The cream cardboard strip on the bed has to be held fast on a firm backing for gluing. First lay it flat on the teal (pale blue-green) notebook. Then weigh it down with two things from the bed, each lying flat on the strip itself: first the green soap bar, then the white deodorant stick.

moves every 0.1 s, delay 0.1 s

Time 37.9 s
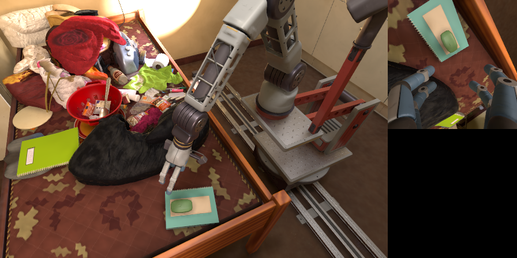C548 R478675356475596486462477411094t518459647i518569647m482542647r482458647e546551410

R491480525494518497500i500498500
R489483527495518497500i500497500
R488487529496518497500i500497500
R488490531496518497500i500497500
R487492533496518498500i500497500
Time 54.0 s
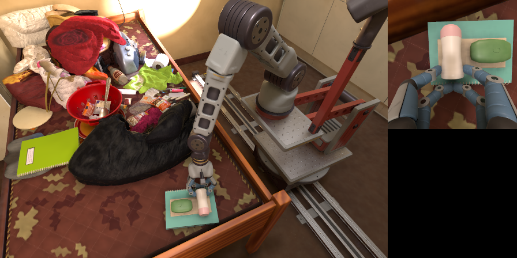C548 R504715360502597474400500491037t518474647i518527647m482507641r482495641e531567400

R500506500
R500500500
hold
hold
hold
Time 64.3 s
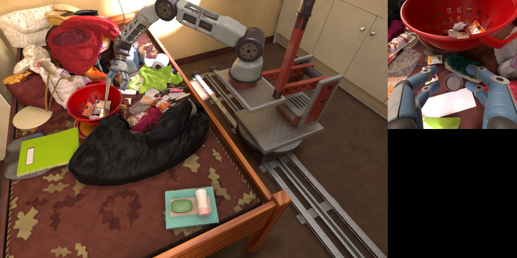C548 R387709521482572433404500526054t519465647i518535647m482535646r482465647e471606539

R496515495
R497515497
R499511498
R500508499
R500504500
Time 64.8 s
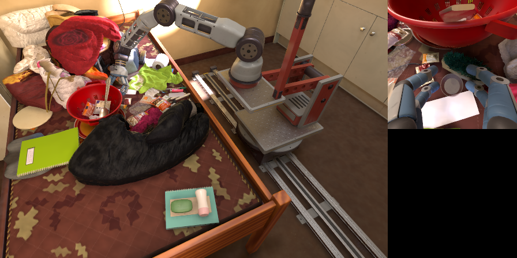C548 R386716519482572433404500527054t519465647i518535647m482535646r482465647e468612538

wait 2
Rt500502500i500498500m500498500r500502500
Rt500505500i500495500m500495500r500505500
Rt500505500
Rt500505500i500495500m500495500r500505500
hold
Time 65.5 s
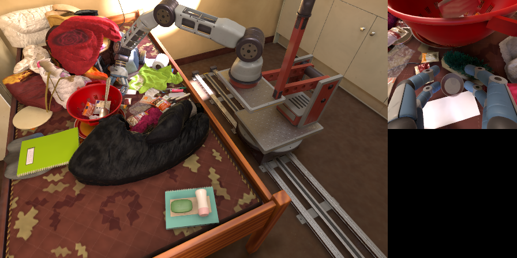C548 R386717519482572433404500527046t519470647i518531647m482531647r482469647e468612538

Rt500503499i500496499m500496499r500505499
Rt500503499i500495499m500495499r500506499
Rt500501500i500499500m500498500r500502500
Rt500499500
Rt500499501m500498500
Rm500497500r500502500
Rr500503500
R503498500m500497500
R508497501m500496500
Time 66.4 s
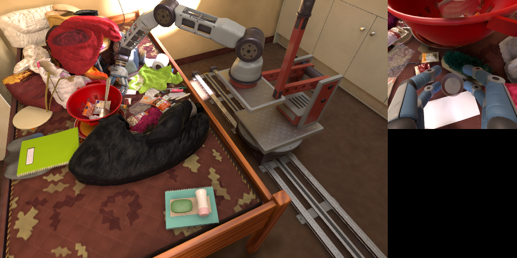C548 R386717519482572433404500527039t519472647i518528646m482529647r482470647e468612538

R512497501r500504499
R515500502m500496499
R516500502m500496499
R516500502r500504499
R514502501
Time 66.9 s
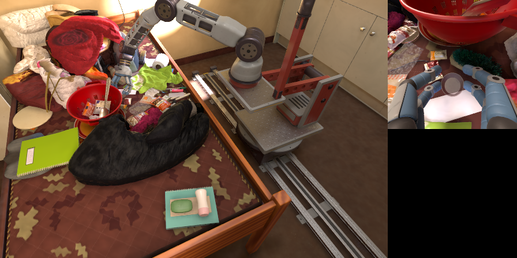C548 R393716520481572433404500527039t519472647i518528646m482529647r482471647e470607539

R510504501m500495499r500505499
R505503500
R502501500
hold
Rm500495498r500505498
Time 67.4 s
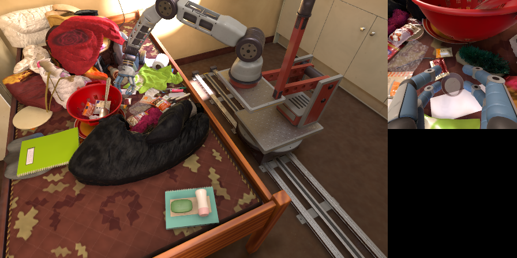C548 R396717520481572433404500527039t519472647i518528646m482529647r482471647e471604540

Rr500506498
hold
Rm500494499r500506499
R500501499
hold
hold
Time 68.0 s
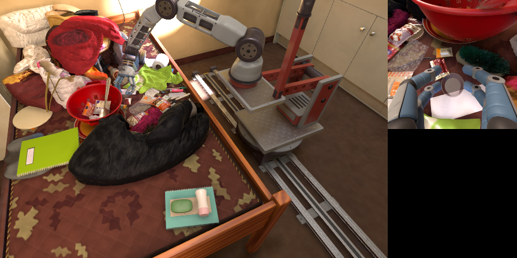C548 R397717520481572433404500527039t519472647i518528646m482529646r482471646e471604540

R500500500
hold
Rt500496500i500504501m500497500r500503500
Rt500493500i500507500m500501500r500498500
Ri500507500m500503500r500497500
Rm500503500r500496500
Rm500504500r500496500
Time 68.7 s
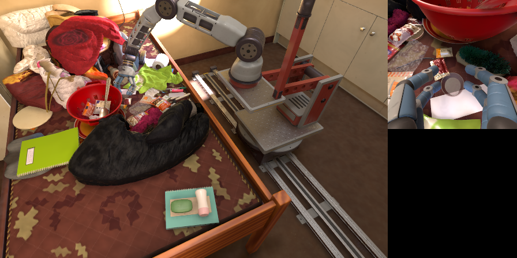C548 R397717520482572433404500527052t519466647i518534647m482531646r482469646e471604540

hold
Rm500503500
hold
R500498500r500499500
R500494500
R501489499500499500500
R501486497499497500500
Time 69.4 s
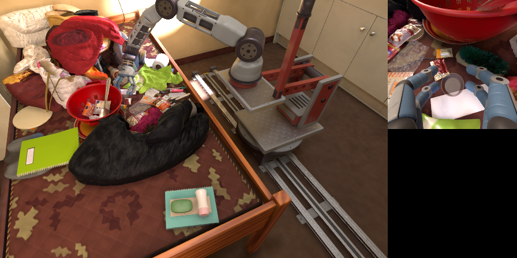C548 R396716520481572433404500527053t519466647i518535647m482535646r482466646e471603540

R502488494498494500500
R504493490497491500500
R506498487497488500500
R506499486496487500500
R506500486495487500500
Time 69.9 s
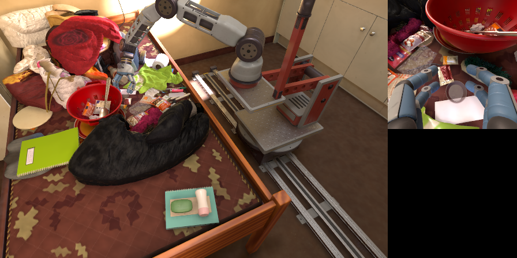C548 R399711516490570429401501514054t519466647i518535647m482535646r482465646e471603538

R506500487494487500500
R505502487494489500500
R504505488495491500500
R503507490497494501500
R502508493
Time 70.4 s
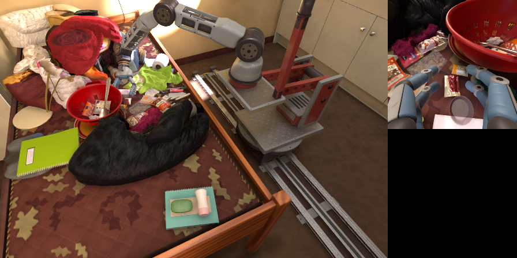C548 R402712509506563422400501493054t519466647i518535647m482535646r482465646e468611536

R500506496
hold
hold
hold
R500501500t500504500i500496500m500497500r500503500
R500503500t500505500i500495500m500495500r500505500
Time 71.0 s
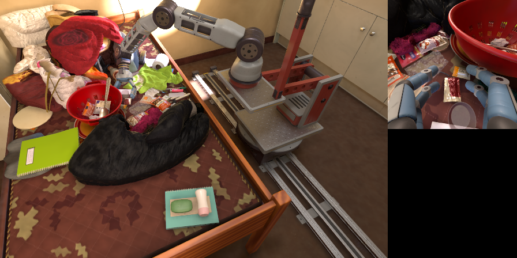C548 R402714507507562422400500491054t519466647i518535647m482535646r482465646e467614536

R500505500t500505500i500495500
R500505500t500505500i500495500m500495500r500505500
R500505500t500503500m500497500r500502500
R500504501t500504499i500495499m500495499r500504499
R500504501t500501500i500498500m500498500r500502500
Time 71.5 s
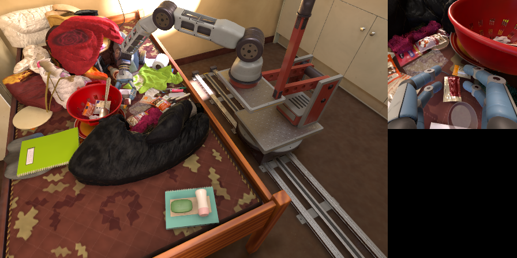C548 R402716507507562422400500491040t519472647i518529647m482529647r482471646e467615536

R500504501
R500505500t500499500
R499505500
R499505500
R500505500
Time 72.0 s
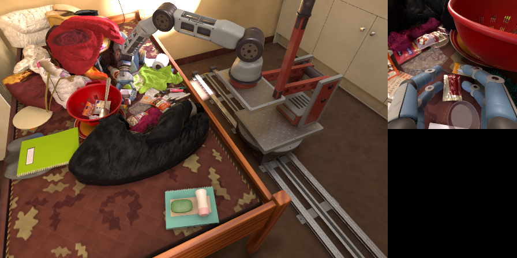C548 R402719507507562422400500491038t519473647i518527647m482527646r482473646e466617536

R500504501
R500500500
hold
hold
hold
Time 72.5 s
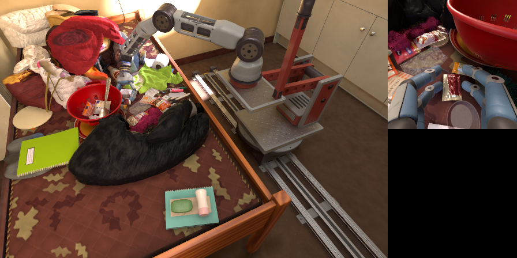C548 R402719507507562422400500491038t519473646i518527647m482527646r482473646e466618536

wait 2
Rt500502500i500497500m500498500r500502500
Rt500506500i500494500m500494500r500506500
Rt500509500i500490500m500491500r500509500
Rt500505500i500495500m500495500r500510500
Rt500505500i500495500m500495500r500505500
Rt500503500i500497500m500496500r500505500
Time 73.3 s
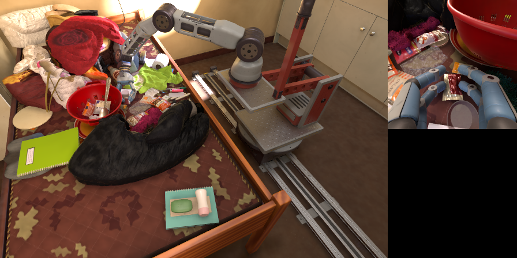C548 R402719507507562422400500491023t519481646i518519647m482520647r482480647e466618536

Rt500502500i500496499m500496499r500503499
hold
Rt500502500i500496499m500496499r500504499
Rt500502499m500496499r500504499
hold
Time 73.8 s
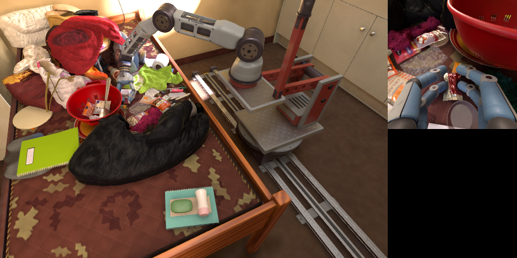C548 R402719507507562422400500491015t519484646i518514646m482518646r482482646e466618536

Rt500499500i500502501m500499500r500502500
Rt500499501
R501500499m500499500r500502500
R501498499501500500500m500498500r500503500
R501496498504499500500
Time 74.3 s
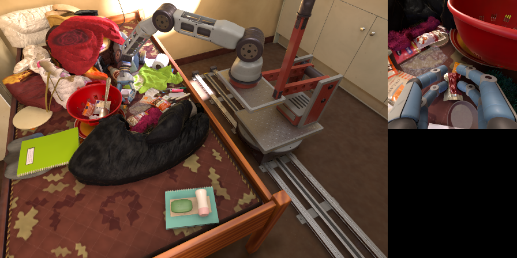C548 R402719507507562422400500491016t519484647i518515647m482518647r482483647e466618536

R500492497507499501500m500497500
R500489497510500502500
R499487500512500504500m500496499r500503499
R498489502513499505500
R495493504511498505500r500504499
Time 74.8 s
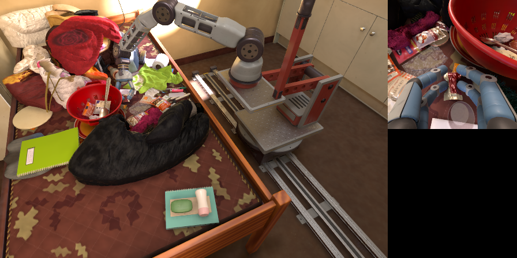C548 R402715507505574433401497490016t519484647i518516647m482517647r482483647e468607532

R493497505509498504500
R492500506506498503500
R494500504m500497499
R497501502502499501500
R500500501501500500500m500496499
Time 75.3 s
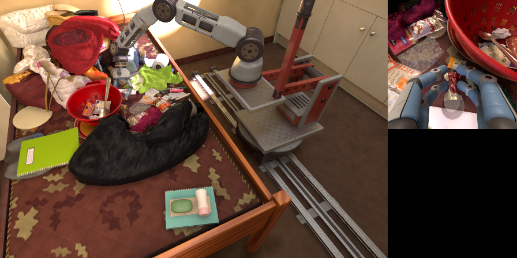C548 R399714509502581441401493487016t519484647i518516647m482516647r482484647e469603529

R500500500
hold
Rr500502499
Rm500498499
R500501500
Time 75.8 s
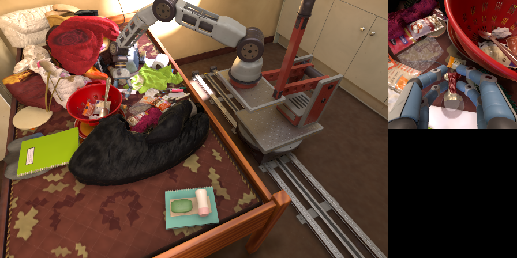C548 R399714509502582442401494487016t519484647i518516647m482515647r482484647e469603529

R501503500
R501505500
R501505500
Rm500499499
R500501501m500499500
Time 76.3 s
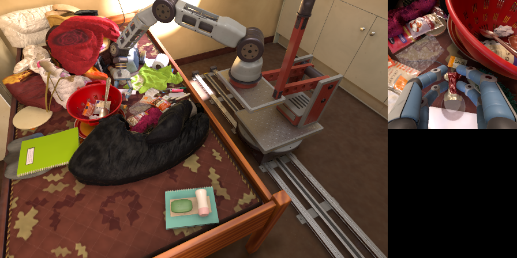C548 R399716509502581442401493487016t519484647i518516647m482515646r482485646e469603529

Rr500501499
Rm500499500
hold
hold
Rr500502500
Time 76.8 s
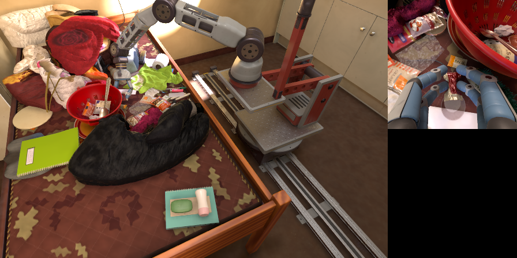C548 R399716509502581442401494487016t519484647i518516647m482516647r482484646e469604529

hold
hold
hold
Rt500497500i500504500m500502499r500498500
Rt500493500i500507500m500506499r500494500
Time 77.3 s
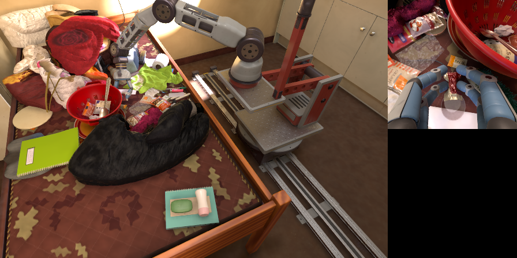C548 R399716509502581442401494487016t519484647i518516647m482516647r482484647e469604529

Rt500490500i500510500m500511499r500489500
Rt500489500i500512500m500515499r500485499
Rt500491500i500510500m500512500
Rt500495500m500506501r500494500
Rm500501501r500499500
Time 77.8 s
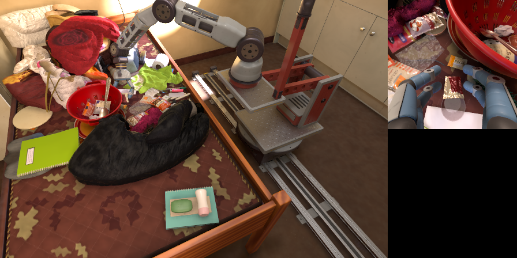C548 R399716509502581442401494487043t519470647i518529647m482532646r482468646e469604529

hold
hold
Rm500499500
hold
hold
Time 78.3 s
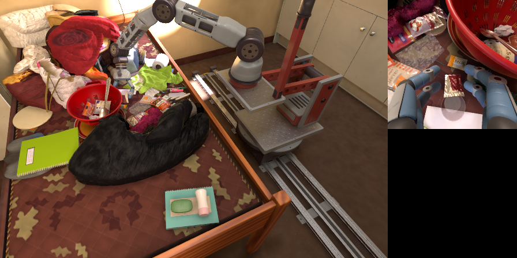C548 R399716509502581442401494487046t519469647i518531647m482531647r482468646e469604529

hold
hold
hold
hold
R500498501
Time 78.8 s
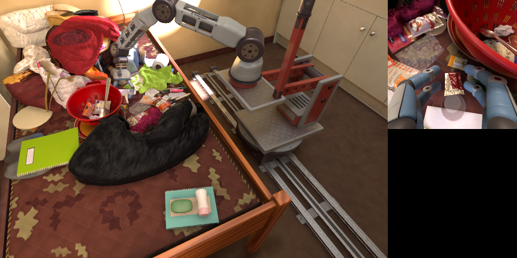C548 R399716509502581442401494487046t519469647i518531647m482531647r482468646e469604529

R499496503499500500500
R498492507497500500500
R498487510496500499500
R501482513496501500500
R507479515497503502500
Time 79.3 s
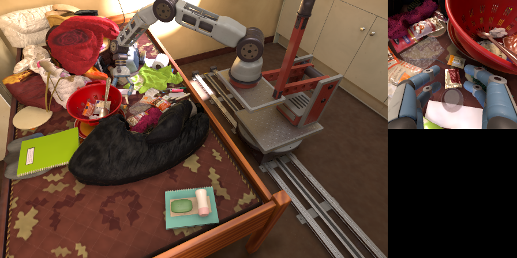C548 R398711512503579439401494487046t519469647i518531647m482531647r482468646e469604532

R513475517499505504500
R518471515501506505500
R519466512505507505500
R518461507508507505500
R517458503510506505500
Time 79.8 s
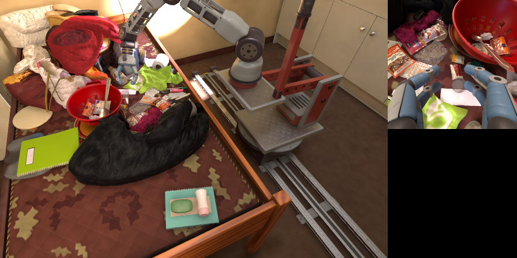C548 R406697520490580441401486497046t519469647i518531647m482531647r482468646e478586535

R515459500510505505500
R513463499510505504500
R510470499508504503500
R507478499506503503500
R504486499504502502500
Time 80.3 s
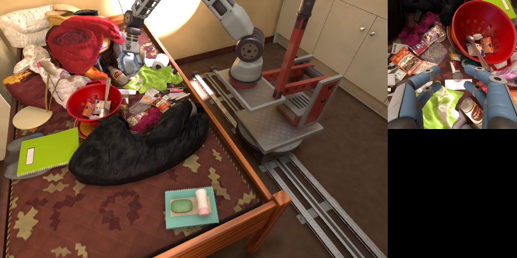C548 R412678520479587456403478503046t519469647i518531647m482531647r482468646e494563528

R503492499
R501497500
hold
hold
R499503500499500499500t500504500i500496500m500497500r500503500
R498507500498499499500t500505500i500495500m500495500r500504500
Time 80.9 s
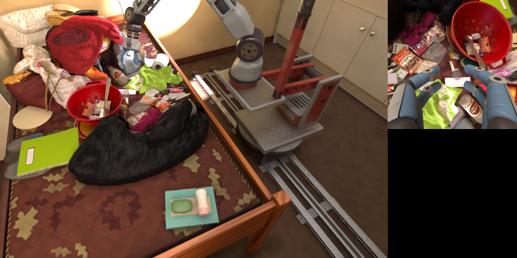C548 R413675520477588459403477504046t519469647i518531647m482531647r482468646e498559526

R495514499496499498500r500504500
R493519499493498497500m500498500r500502500
R491527499490497496500t500503499i500496499m500496499r500504499
R489533499488497495500t500500499i500499500m500499500r500502500
R487539497486497494500t500499500
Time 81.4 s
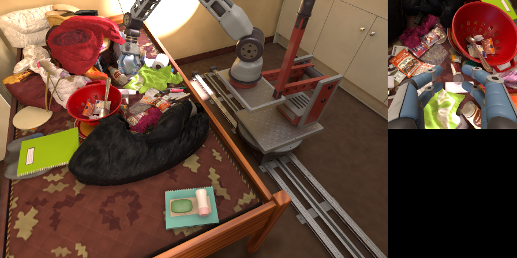C548 R410683519483585450402481503036t519475647i518526647m482526646r482473646e490568530

R486541495485496494500r500500501
R485540492485496494500i500501500
R484536488487497494500
R484531485489497494500
R485527483490497494500
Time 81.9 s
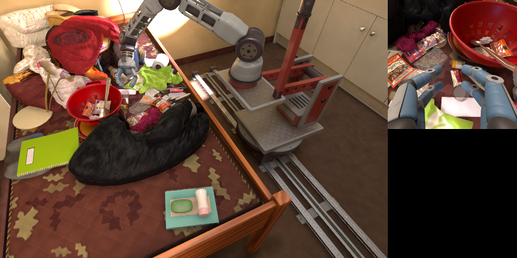C548 R403703515495571430400493500036t519474647i518526647m482526646r482474647e474595537

R488525485492498495500
R492523488495499497500
R495517493497500499500
R498511496
R499505499
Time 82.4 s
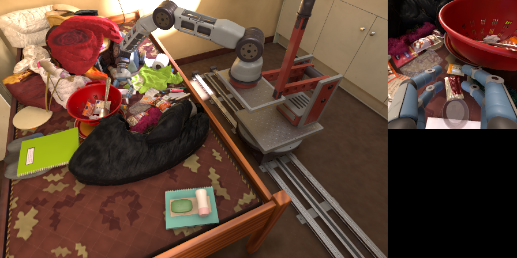C548 R398715508503562421400501496037t519474647i518526646m482526646r482474647e467616537

hold
hold
hold
R500501500
R500503501
R499505501
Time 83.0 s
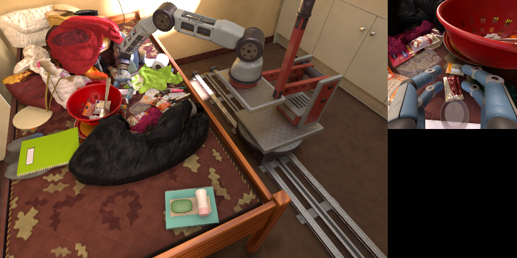C548 R398716508503562421400500497037t519474647i518526646m482526646r482474647e467617537

R499505501
R499505501
R500504501
R500505500
R500505500
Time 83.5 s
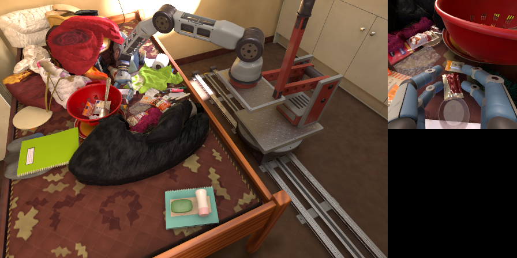C548 R398719509503562421400500497037t519474647i518526646m482526646r482474647e466619537

R500505500
R500500500
hold
hold
hold
hold
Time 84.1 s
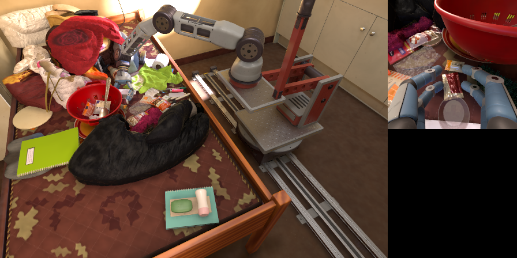C548 R398719509503562421400500497037t519474647i518526646m482526646r482474647e466620537

hold
Rt500503500i500497500m500497500r500503500
Rt500506500i500494500m500494500r500505500
Rt500509500i500491500m500495500
Rt500505500i500495500m500495500r500505500
Rt500505500i500495500m500495500r500506500
Ri500497500m500495500
Rt500501500i500499500m500499500r500503500
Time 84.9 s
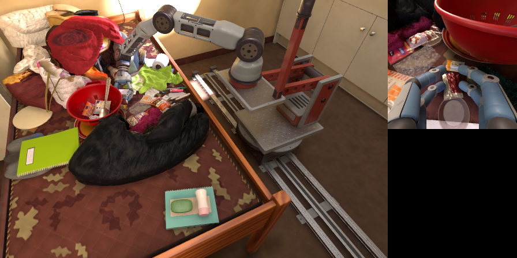C548 R398719509503562421400500497021t519482647i518519646m482520647r482478647e466620537

Rt500501499i500498499m500497499r500504498
hold
Rt500503499i500497499m500495498r500505498
Rt500502500m500496499
Ri500498500
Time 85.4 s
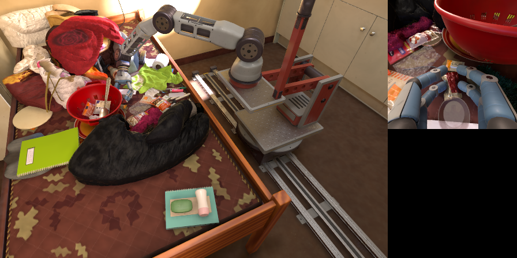C548 R398719509503562421400500497015t519484646i518516646m482518646r482481646e466620537

hold
hold
R500498499
R501496499501500501500t500498501i500502501m500499501r500503501
R501492498502501502500
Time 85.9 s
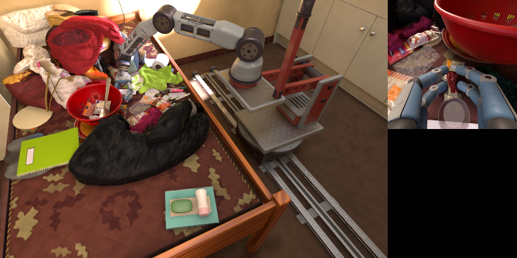C548 R398719509503562421400500497012t519486646i518514646m482517646r482482646e466620537

R502489497504501503500m500498500
R502488498506502503500r500504500
R503487501507503504500
R503487503507503504500m500496499r500504499
R503489503507502503500
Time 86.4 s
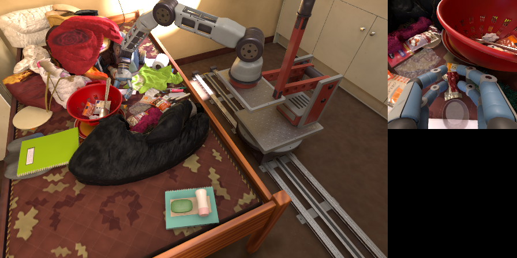C548 R398714508497568426400495500015t519484647i518515647m482518647r482483648e468608535

R503492503506501501500r500504498
R502495502504501501500m500496498
R500497501
hold
hold
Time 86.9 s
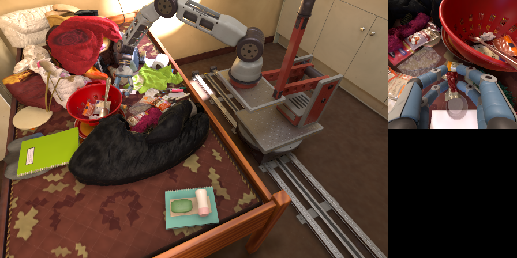C548 R399710509493573433400492502015t519484647i518515647m482516647r482484647e471599533

Rm500497499
hold
R500500502501500499500
R499500505502501499500r500502499
R498500511503502498500m500497500
